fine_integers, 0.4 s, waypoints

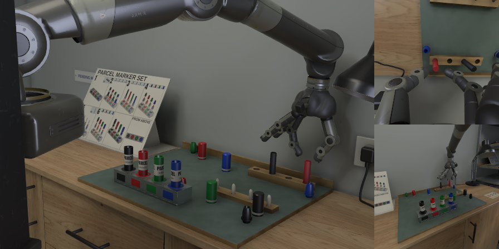R 600 -519 126, 3 5 -100, 42 90 6, 36, tips 0 -31 176, 30 125 157, 0 29 178, -30 125 157. Base. Camera -653 -564 480, 93 29 -23, 31 -95 2
60014,-51923,12649,6801,30510,912,3618,0,-3072,17587,3034,12461,15676,0,2876,17825,-3034,12471,15688,0,0,0

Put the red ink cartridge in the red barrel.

60126,-51948,11263,6794,30497,907,2645,0,-2572,17587,3034,12376,15766,0,2376,17825,-3034,12445,15720,19,0,0
